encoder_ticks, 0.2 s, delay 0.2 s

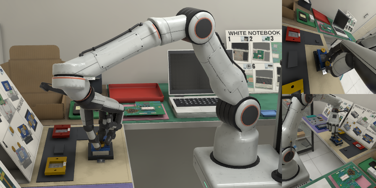R joints -22 26 84 -69 135 103, 528 91 59, -5 -6 -100, -65 -76 7, 18, tips 15 46 176, 36 84 177, 8 87 177, -15 61 80, -31 59 72. Torso joints 275. Base. Camera 550 1448 648, -10 -95 -31, -99 11 1
1799,2349,3004,1262,3585,3215,18,15,46,176,36,84,177,8,87,177,-15,61,80,-31,59,72,275,0,0,2048

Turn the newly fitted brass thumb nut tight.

1801,2294,3045,1306,3509,3222,31,18,39,176,34,93,177,9,93,178,-14,58,83,-31,57,76,275,0,0,2048
